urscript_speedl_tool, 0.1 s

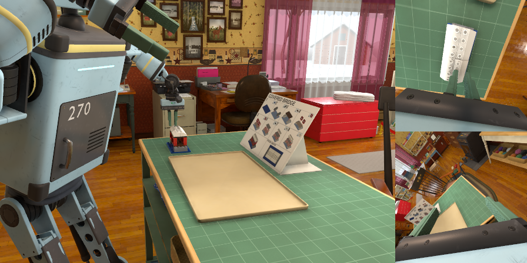R -55 -10 589, 83 54 15, -9 39 -92, 110. L -122 382 1564, 1 100 0, -97 0 -23, 16. Base. Camera 501, 0 26 97, 100 0 0

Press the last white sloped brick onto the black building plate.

speedl(in_tool([0.000, 0.000, 0.000, 0.00, 0.00, 0.00]), a=5) # right
rq_move(0) # right
speedl(in_tool([0.000, 0.000, 0.000, 0.00, 0.00, 0.00]), a=5) # left
rq_move(218) # left
set_base([0.000, 0.000, 0.00])
